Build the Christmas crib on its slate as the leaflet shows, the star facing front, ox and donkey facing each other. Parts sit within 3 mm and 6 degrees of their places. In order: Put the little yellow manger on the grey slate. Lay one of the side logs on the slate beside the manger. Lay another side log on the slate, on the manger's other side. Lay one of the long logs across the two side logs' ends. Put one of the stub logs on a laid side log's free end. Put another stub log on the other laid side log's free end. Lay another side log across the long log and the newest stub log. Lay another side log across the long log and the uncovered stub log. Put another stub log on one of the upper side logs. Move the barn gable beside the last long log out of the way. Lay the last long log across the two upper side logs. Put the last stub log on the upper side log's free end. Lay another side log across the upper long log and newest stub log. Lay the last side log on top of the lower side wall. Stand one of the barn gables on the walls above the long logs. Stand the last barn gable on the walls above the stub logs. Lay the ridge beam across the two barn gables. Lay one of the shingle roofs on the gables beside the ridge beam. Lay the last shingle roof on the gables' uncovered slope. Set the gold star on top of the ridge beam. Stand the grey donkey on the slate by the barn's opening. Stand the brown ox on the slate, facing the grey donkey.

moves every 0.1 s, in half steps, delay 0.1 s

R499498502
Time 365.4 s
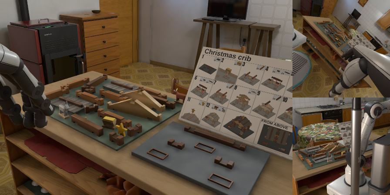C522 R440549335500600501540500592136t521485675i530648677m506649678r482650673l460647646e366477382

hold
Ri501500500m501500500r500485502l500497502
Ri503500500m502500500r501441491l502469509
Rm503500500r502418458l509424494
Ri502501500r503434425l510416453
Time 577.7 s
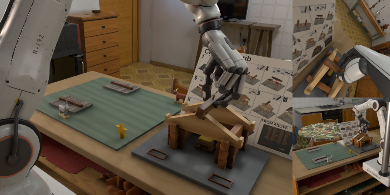C522 R552576436473596499579521442015t521546677i534583678m509583678r485561579l469560573e467483383

hold
hold
R501498498499500497500
R502498496498500495500
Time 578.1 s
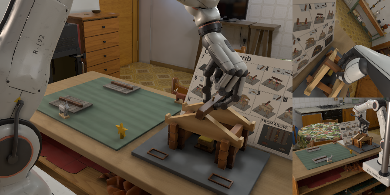C522 R552578436473596499579521442015t521546677i534583678m509583678r485561579l469560573e467483383

R496498498492500488500
R492500503488500482500
R491500507486500481500
R491500505486500481500
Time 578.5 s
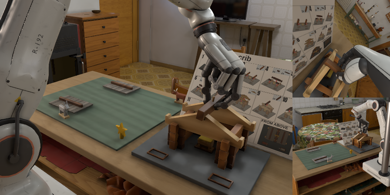C522 R552578436479598495580514441015t521546677i534583678m509583678r485561579l469560573e465482384

R493504501490500487500
R496508500
R496512498
R499512497t501509498i499496499m500496498
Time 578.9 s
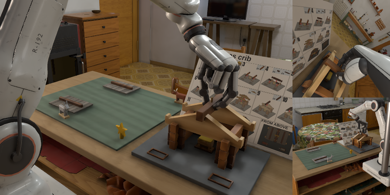C522 R552579436490599487580500441015t521546677i534583678m509583678r485561579l469560573e464483386

R499506497t500503500i500499500m500499500
R499502497500502500500t500499500i500501500m500501500
Rt500499500i500501500m500501500
Rt500498500i500502500m500502500
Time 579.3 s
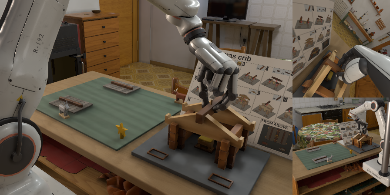C522 R552581436490599487580500440017t521545677i534583679m509584678r485561579l469560573e464483387

Rt500498500i500503500m500502500
Rt500495500i500507500m500507500r500499502l500499502
Rt500495500i500508500m500508500r500500505l500500504
Rt501497500r500499506l501498505
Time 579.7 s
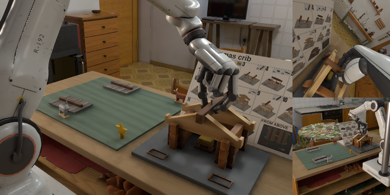C522 R551581436490599487580500440025t521542677i534588678m509588678r485561580l468559573e464483387

Rr500499504l502497508
Rr501496506l502497505
Rr500498507l501498504
Rr500498505l500500503
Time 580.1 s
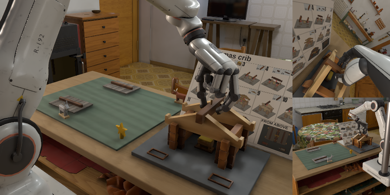C522 R552581436490599487580500440033t521539677i534593678m509593678r486559588l470556581e464483387

Rr500500503
hold
Rr500500501
hold
R498496499
R499484497
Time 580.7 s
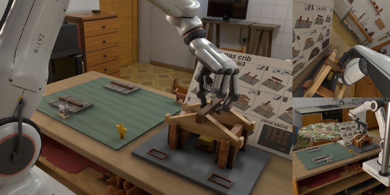C522 R552581436490599487580500440034t521539677i534593679m509593678r486557594l469556584e464483387

R499470497
R499458497
R493454501502498501500t500504500i500495500m500496500
R467454516502488501500t500504499i499497499m500498499
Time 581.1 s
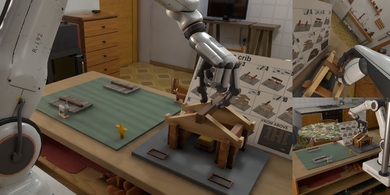C522 R552576436490599487580500440034t522539677i534593679m509593678r486557594l469556584e463482386

R437458534501478498500t500507499i499496499m500496499r500500498l501500499
R417470547501472498500t499500500i500499500m500499500r500500501l501500500
R407484554503470499500t500502500i500498500m500498500r500501500
R407496556504468500500t500500501m500498500r500500501
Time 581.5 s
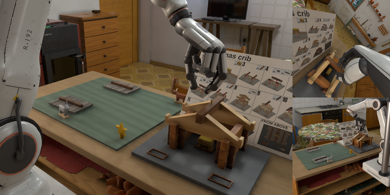C522 R540567443493599486588500452024t521544676i533589678m509589678r486557593l470556584e455478381

R405500555504466500500t500502500
R406504551504468500500t500506498i500497499m500497499r500500497l500500498
R405506553504468502500t500501500i501500500m499500500r499500500l500499500
R407508554504468502500i500501500m500501500r500500501l500500501
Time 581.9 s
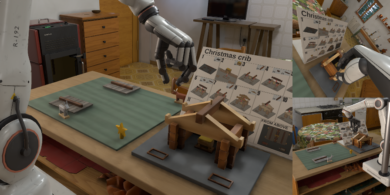C522 R521567456498599487597499475019t521547676i533587677m509587677r486557593l470556584e446476377

R408512552506468502500i500501501
R407514554506466502500t500499500
R408514552506468502500
R410516553506468502500
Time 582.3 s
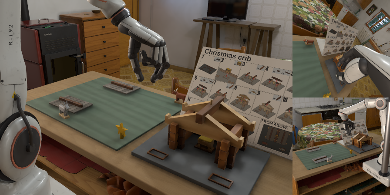C522 R501570468501599489600499500021t521546677i534588678m509588677r486557594l470556585e441475375

R409518555506468502500
R410520553505468504500
R408524552505468504500
R411526551505468504500
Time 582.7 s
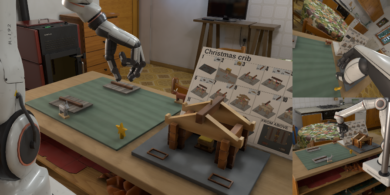C522 R481574480503600492597499523021t521545677i534587678m509588677r486557594l470556585e438475376

R411526551505468504500
R413526552505468504500
R413530552505468504500
R414534553507468505500
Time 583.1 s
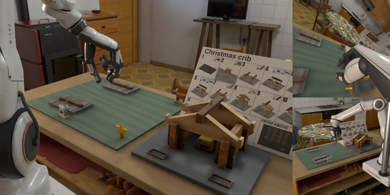C522 R462580492503600494589500546021t521545677i534587678m509588677r486557594l470556585e435476380

R415536551507470505500
R416538549505470504500
R418544550505470504500
R420552549505470504500
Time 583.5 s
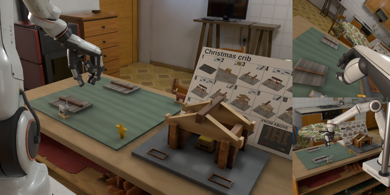C522 R443588504503600497576500565021t521545677i534587678m509588677r486557594l470556585e431479387

R429556544505474504500
R442562534505478504500
R459562526503484503500
R478548515503492503500
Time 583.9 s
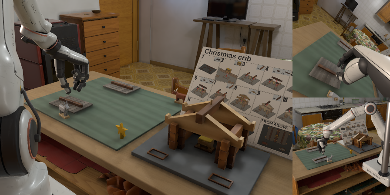C522 R427600514502600498561500579021t521545677i534587678m509588677r486557594l470556585e427484397

R493530506
hold
R503502499
hold
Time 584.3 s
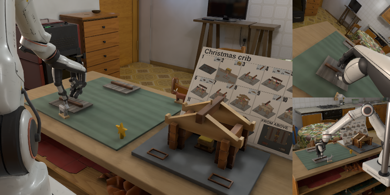C522 R424608516501600499558500581021t521545677i534587678m509588677r486557594l470556585e426486401

hold
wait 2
R503498497
hold
hold
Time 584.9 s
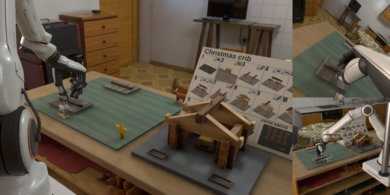C522 R425608516500600500559500581021t521545677i534587678m509588677r486557594l470556585e426486401

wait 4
R501504498500498500500
R498512499
R499516497
R501514498t500503500i500496500m500498500
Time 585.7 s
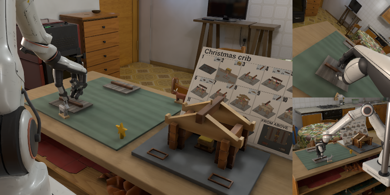C522 R425609516500600499558500581021t521545677i534587678m509588677r486557594l470556585e426487402

R501510498t500505500i500494500m500496500
R501506498t500505500i500494500
R501502498t500505500i500494500m500496500
Rt500499500i500494500m500496501
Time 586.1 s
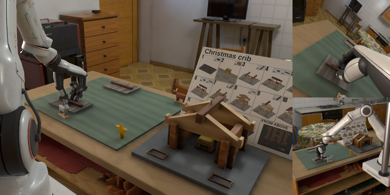C522 R424612516500600499558500581013t521549677i534582678m509585678r486557594l470556585e426487403

Ri500499499m500496500
Rm500495500
Rt500501500m500494500
Rt500502500i499498500m500500499
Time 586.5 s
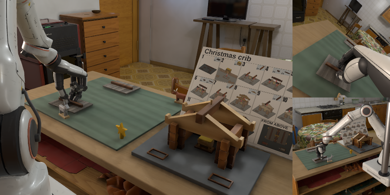C522 R425612516500600499558500581010t521548677i534580678m509580678r486557594l470556585e426488403

R500492496t500507498i499496499m499499498r500500498l501500499
R500480496t501511497i499495499m499497498r500500496l501500496
R509460493503504499500t501511497m500495498r500500496
R524440484503510499500i499495498r500500496l501501496
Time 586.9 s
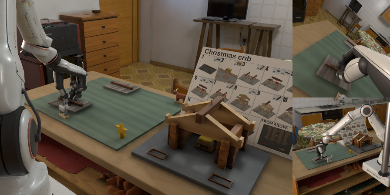C522 R424610516500600499558500581008t521550677i534579678m509580678r486557592l470556583e426487402

R543430471503518497500r500500496l501501496
R561432459504526495500i499495498m499495498r500500496
R572440453505532493500r500501496l500501497
R579448449503534493500r500501496l500501497
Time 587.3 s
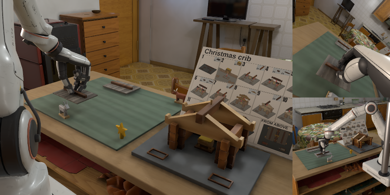C522 R433597511502600503568496573008t521550677i534579678m509579678r486557586l470557578e428481393

R581458448501534492500
R584462447502536490500r499501497l500501497
R584466447502538490500
R583470449502536490500r499502498l500501498
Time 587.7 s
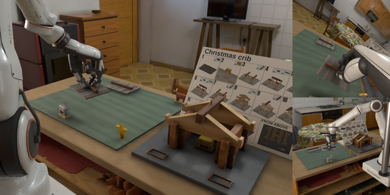C522 R450588500509600505584490554008t521550677i534579678m509579678r486558582l470558574e432477384

R584474447500536489500
R584476447500536489500
R583478449499536487500r500502499
R586480447499536487500
